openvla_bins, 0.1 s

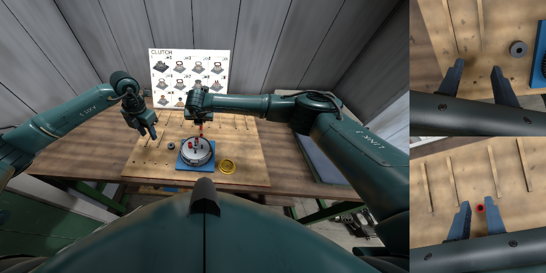R -18 -76 630, 4 16 99, 100 6 -5, 22. L -221 -7 538, 1 66 75, 91 30 -27, 42. Base. Head 0 49. Camera 496, 0 -66 -75

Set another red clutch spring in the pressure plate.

128 131 132 128 128 128 50 128 128 128 128 128 128 97 128 128 128 128 128
